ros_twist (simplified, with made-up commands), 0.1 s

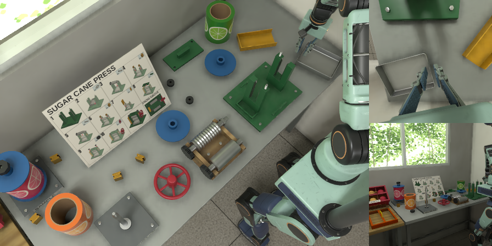R 423 -371 820, -1 1 -100, 95 30 0, 22. Base. Camera 73 539 1982, 32 -25 -91, -64 -77 -1

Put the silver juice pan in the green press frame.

twist: {linear: {x: 0.005, y: 0.000, z: -0.018}, angular: {x: 0.00, y: 0.00, z: 0.00}}
gripper: {position: 0.022}
cmd_vel: {linear: {x: 0.000, y: 0.000}, angular: {z: 0.00}}
